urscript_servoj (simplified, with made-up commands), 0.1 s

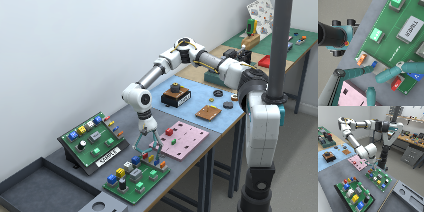R joints 102 47 -114 103 -72 74 -101, 432 -133 68, -23 13 -96, 84 -48 -26, 8, tips 0 0 201, 14 8 146, -13 8 146. Torso joints 327. Base. Camera 268 1154 1118, 10 -85 -52, -99 -10 -2
servoj([1.7846, 0.8189, -1.9982, 1.7926, -1.2597, 1.2863, -1.7574])
rq_move(243)
set_thumb([0.000, 0.000, 0.201])
set_index([0.014, 0.008, 0.146])
set_middle([-0.013, 0.008, 0.146])
set_torso([0.327])
set_base([0.000, 0.000, 0.0000])

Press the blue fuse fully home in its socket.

servoj([1.7920, 0.8193, -1.9978, 1.7963, -1.2559, 1.2905, -1.7547])
rq_move(242)
set_thumb([0.000, -0.001, 0.202])
set_index([0.013, 0.008, 0.146])
set_torso([0.328])
